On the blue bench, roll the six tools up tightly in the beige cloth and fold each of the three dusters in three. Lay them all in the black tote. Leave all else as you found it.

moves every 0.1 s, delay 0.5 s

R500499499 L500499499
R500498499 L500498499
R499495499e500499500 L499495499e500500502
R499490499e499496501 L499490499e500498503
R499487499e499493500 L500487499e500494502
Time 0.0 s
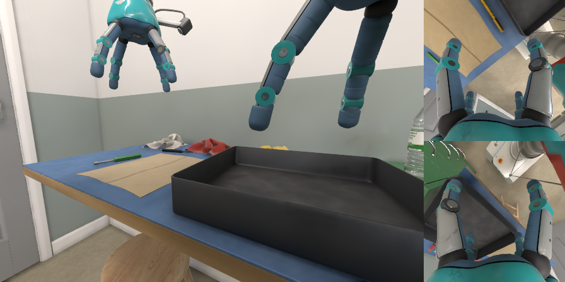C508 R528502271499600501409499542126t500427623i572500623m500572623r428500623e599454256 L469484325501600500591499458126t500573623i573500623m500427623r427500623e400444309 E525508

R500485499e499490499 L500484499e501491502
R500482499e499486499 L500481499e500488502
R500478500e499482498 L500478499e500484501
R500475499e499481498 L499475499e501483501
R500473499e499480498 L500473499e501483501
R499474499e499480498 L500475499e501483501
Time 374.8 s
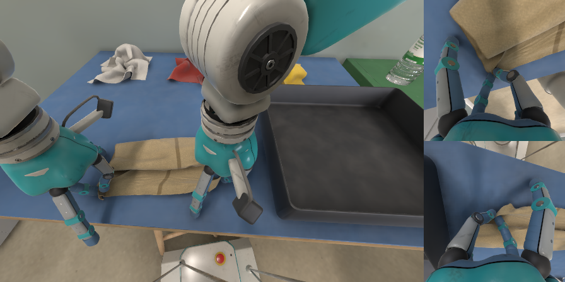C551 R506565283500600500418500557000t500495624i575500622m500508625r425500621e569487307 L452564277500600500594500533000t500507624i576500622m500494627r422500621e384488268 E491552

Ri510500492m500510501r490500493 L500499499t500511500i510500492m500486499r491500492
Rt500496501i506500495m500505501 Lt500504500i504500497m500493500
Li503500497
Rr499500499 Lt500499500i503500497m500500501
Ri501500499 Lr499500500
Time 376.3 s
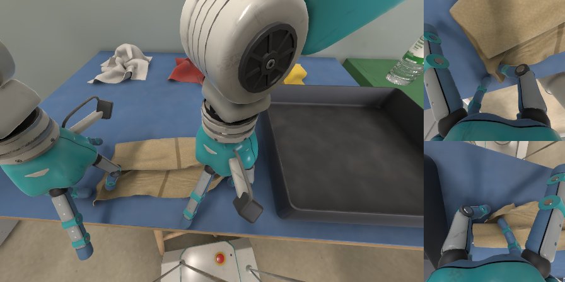C551 R506565283500600500418500558023t500482623i596500608m500518623r405500610e569487307 L452564277500600500594500533022t500518623i596500608m500482623r405500610e384488268 E491552

R501491499 L500492500
R500493499 L500494500
R500496499 L500496499
hold
hold
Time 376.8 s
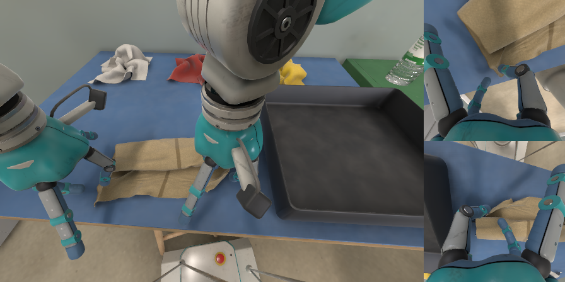C551 R506559282500600500418500558023t500482623i596500608m500518623r405500610e570483308 L452559277500600500594500534022t500518623i596500608m500482623r405500610e383484269 E491552

R500498501500502500500 L501498502500497500500
R499497502500505500500 L502498504500492500500
R499497503500508500500 L503498505500488500500
R499497504500510500500 L504497506500485500500
R498497505500511500500 L504496507500483500500
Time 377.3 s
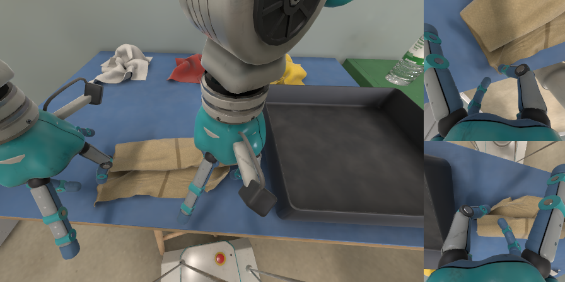C551 R507558282500600500418500558023t500482623i596500608m500518623r405500610e570482309 L452558277500600500594500533022t500518623i596500608m500482623r405500610e383484269 E491552

R498497505500512500500 L504497507500483500500
R499497505500512500500 L505497507500483500500
R499497505501511500500 L505497507500483500500
R498497505501511500500 L504497507500483500500
R498497505500511500500 L504497507500483500500
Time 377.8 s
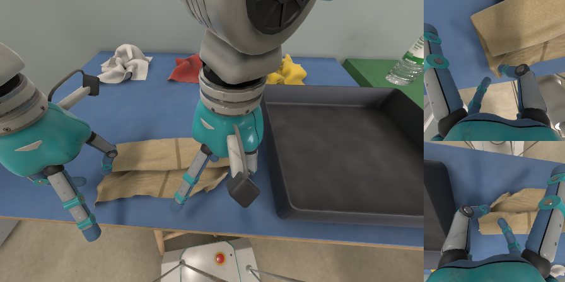C551 R506557285500600500428500570023t500482623i596500608m500518623r405500610e570483308 L453557280500600500584500555022t500518623i596500608m500482623r405500610e384485270 E491552

R499497504500510500500 L504497507500484500500
R499497504500509500500 L504497506500486501500
R499497503500507500500 L503497504500490501500
R499498502500505500500 L502498503501493500500
R500498500500503500500
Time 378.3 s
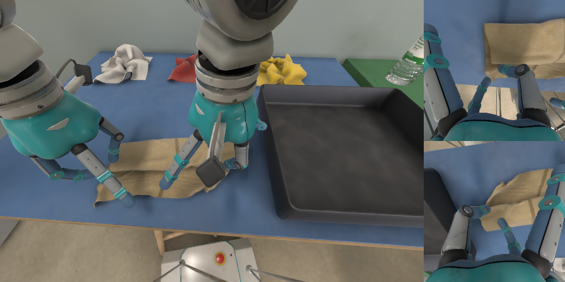C551 R505556288500600500445500584023t500482623i596500608m500518623r405500610e571484308 L455556285500600500561500579022t500518623i596500608m500482623r405500610e386488270 E491552

L500499499500499500500
R500499499
hold
hold
R502501499500499500500 L500500499500501500500
